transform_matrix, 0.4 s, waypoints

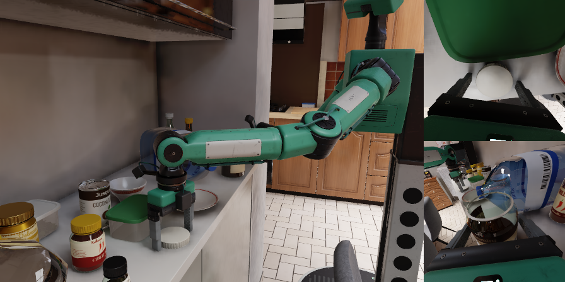R 533 301 994, 44 84 -31, 89 -46 0, 104. L 539 810 935, 0 -1 -100, -30 -95 1, 98. Camera 234 1436 1316, 31 -92 -22, -95 -32 0
right matrix: 0.145 0.888 0.435 0.533 0.279 -0.459 0.844 0.301 0.949 -0.001 -0.315 0.994; gripper: 0.104
left matrix: 0.953 -0.301 -0.002 0.539 -0.302 -0.953 -0.010 0.810 0.001 0.010 -1.000 0.935; gripper: 0.098

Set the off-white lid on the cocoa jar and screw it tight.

right matrix: 0.146 0.888 0.436 0.533 0.279 -0.459 0.843 0.302 0.949 -0.001 -0.314 0.994; gripper: 0.070
left matrix: 0.953 -0.302 -0.002 0.539 -0.302 -0.953 -0.009 0.810 0.001 0.009 -1.000 0.934; gripper: 0.060
